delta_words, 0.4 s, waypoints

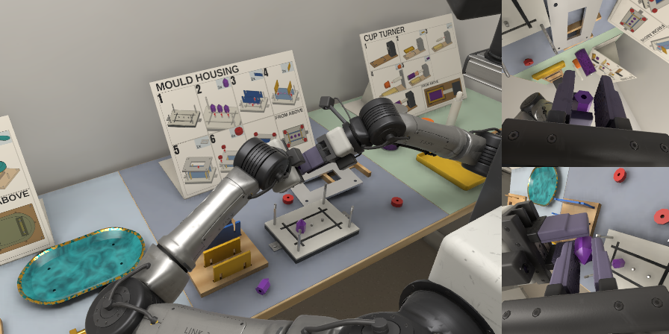R 114 517 725, -82 57 1, 41 57 72, 18. L 82 531 727, 40 57 71, -41 -59 70, 26. Base. Camera 693, -1 59 81, 100 1 0

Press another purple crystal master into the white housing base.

R right 4 up 1 tipaway 1 tipright 1 close 18 L left 2 up 4 near 5 tipaway 0 open 7 B500500500
